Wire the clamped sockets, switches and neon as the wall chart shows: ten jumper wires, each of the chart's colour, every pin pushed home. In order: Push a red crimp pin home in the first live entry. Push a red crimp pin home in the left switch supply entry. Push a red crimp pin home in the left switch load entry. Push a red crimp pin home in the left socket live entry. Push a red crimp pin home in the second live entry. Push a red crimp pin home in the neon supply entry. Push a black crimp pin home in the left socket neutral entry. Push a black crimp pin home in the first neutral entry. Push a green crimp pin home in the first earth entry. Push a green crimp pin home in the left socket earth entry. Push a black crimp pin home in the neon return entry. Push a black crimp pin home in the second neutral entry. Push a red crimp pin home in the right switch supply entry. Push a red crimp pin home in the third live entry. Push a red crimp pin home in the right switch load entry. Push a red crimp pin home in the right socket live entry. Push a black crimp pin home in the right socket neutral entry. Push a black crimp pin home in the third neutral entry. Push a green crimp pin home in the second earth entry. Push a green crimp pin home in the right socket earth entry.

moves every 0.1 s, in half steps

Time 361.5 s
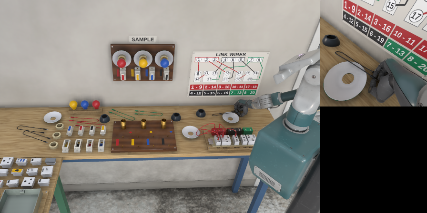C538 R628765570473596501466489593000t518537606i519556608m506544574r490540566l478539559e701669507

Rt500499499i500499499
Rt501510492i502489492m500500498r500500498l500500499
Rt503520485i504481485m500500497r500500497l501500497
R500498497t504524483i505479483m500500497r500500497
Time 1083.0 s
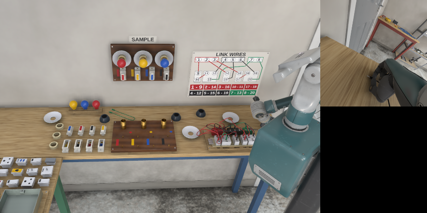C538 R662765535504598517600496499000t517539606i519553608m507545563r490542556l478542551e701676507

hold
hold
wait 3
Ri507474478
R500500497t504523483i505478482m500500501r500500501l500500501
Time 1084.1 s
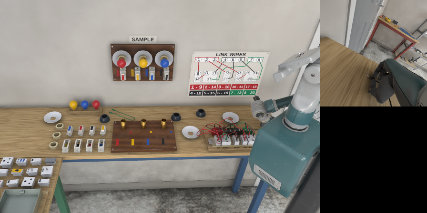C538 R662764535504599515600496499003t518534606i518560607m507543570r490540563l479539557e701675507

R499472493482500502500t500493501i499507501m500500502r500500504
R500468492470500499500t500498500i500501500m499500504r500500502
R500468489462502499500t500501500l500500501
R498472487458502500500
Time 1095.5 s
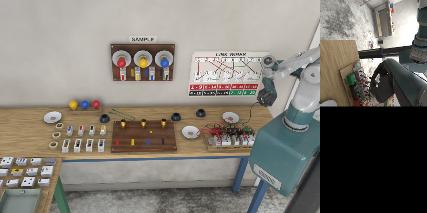C538 R638718534445580476541500409000t518538607i519554608m506545562r490543556l478541551e703667507

R404514475485522538500e492508509
R412536464489512534500e489512509
R429560461492504528500e486518511
R449580461494500520500e482526513
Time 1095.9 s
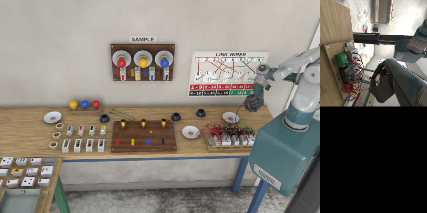C538 R619724528425562476531499405000t518538607i519554608m506545562r490543556l478541551e700670509

R470584471497500514500e483532509
R486578477e486530506
R496560487500500503500e489518506
R499538493501500501500e492510506
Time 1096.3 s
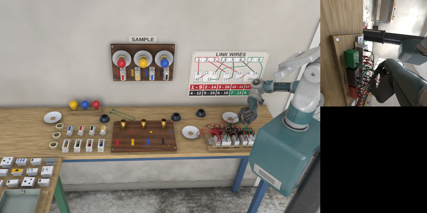C538 R614739523421556474531500405000t518538607i519554608m506545562r490543556l478541551e697676511

R501518496e497508500
Re499506499
R500500497500500500500
hold
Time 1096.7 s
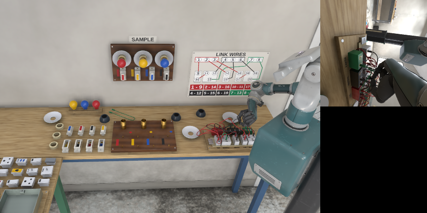C538 R614742523421556475531500405000t518538607i519554608m506545562r490543556l478541551e697676510

hold
hold
hold
R501500496497500509500
R503502497493500516500
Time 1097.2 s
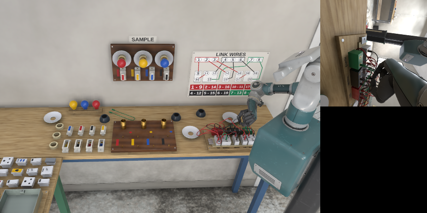C538 R614742523420554474531500405000t518538607i519554608m506545562r490543556l478541551e697677510

R504506499490502524500
R504506499487502530500
R504510499486500531500t504527478i506474477
R504512499486500531500
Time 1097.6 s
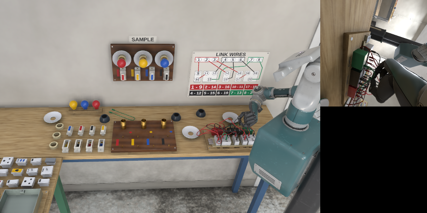C538 R615743524411535471530497405000t518538607i519554608m506545562r490543556l478541551e696681510

R503512497490500527500
R503510497493500518500
R501510496496500510500
R500510497497500506500
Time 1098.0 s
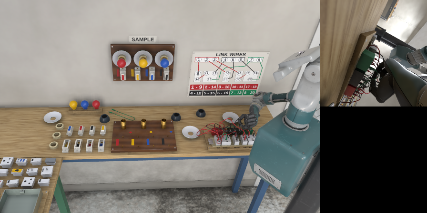C538 R615745524407519469530496405000t518538607i519554608m506545562r490543556l478541551e693686511

hold
hold
hold
R499502496
R499504496
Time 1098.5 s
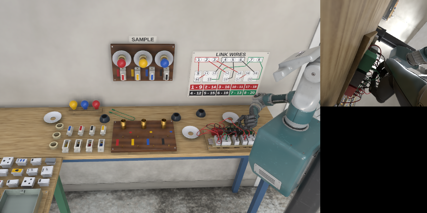C538 R615746524407518469530496405000t518538607i519554608m506545562r490543556l478541551e692687511

R500508497
R500508497
R500506497
hold
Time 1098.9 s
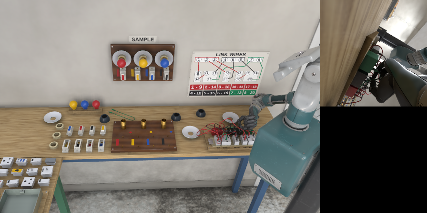C538 R615747524406518469530496405000t518538607i519554608m506545562r490543556l478541551e692687511

R501506496500500500500
hold
R501506496501500501500
R501506496509500503500
R501508496514500503500
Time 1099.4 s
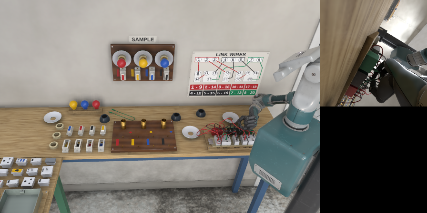C538 R615747524406517470530498405000t518538607i519554608m506545562r490543556l478541551e692687511

hold
hold
hold
hold
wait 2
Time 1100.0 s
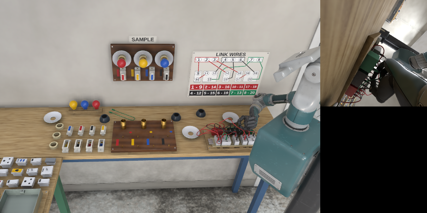C538 R616747523406518470531502405000t517538607i519554609m506545562r490543556l478541551e693686511

R500500497
R500494497
R500494500501500501500
hold
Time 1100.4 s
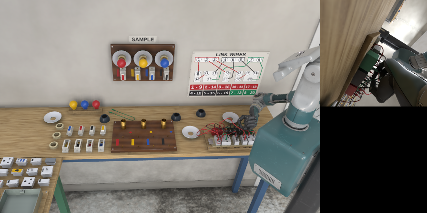C538 R616746524406518470530503405000t517538607i519554609m506545562r490543556l478541551e693686510

R500502497
R499506496
hold
R501502496
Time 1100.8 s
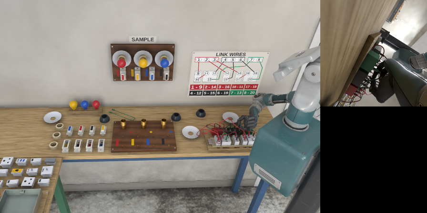C538 R615747524406518470531503405000t517538607i519554609m506545562r490543556l478541551e693686511

hold
hold
R501498499496500499500
R500496497491500497500
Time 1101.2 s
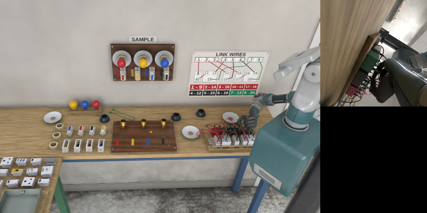C538 R616747524406518470530502405000t517538607i519554609m506545562r490543556l478541551e693686511

R499496496
R497498492
R497502494
R499506496
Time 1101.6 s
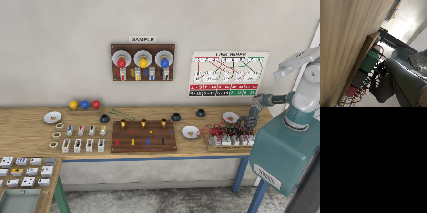C538 R615747523406518470530499405000t517538607i519554609m506545562r490543556l478541551e693687511

hold
hold
R499500496
R500496497
R503494497
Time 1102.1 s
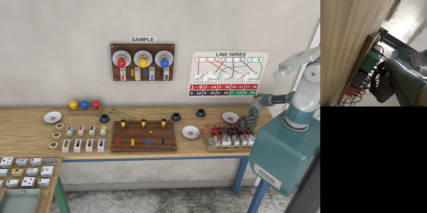C538 R615747523406518470530499405000t517538607i519554609m506545562r490543556l478541551e693687511

R506496500
R504502499
R501506499
R500506497
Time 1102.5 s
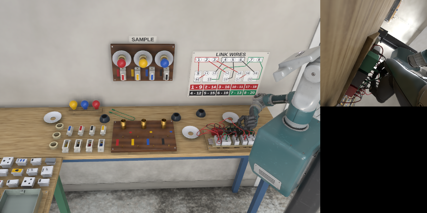C538 R616747524406517470531499405000t517538607i519554609m506545562r490543556l478541551e693687511

hold
hold
R500492497501502493500
R499480496504502487500
R496472496510500476500
